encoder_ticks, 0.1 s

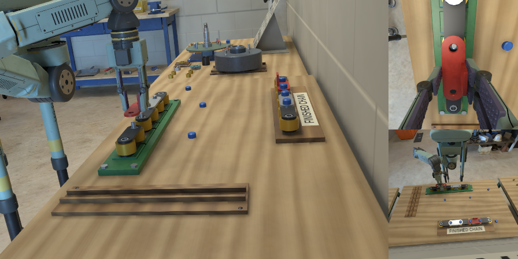R joints 90 109 -60 129 -56 100 -49, 517 -99 106, 0 0 -100, 99 11 0, 35. Torso joints 581. Base. Camera 933 -1031 380, -26 90 -33, 96 25 -9
3074,3286,1369,3516,1409,3182,1486,35,581,0,0,2048

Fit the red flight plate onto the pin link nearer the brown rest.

3074,3282,1365,3519,1405,3179,1487,23,581,0,0,2048
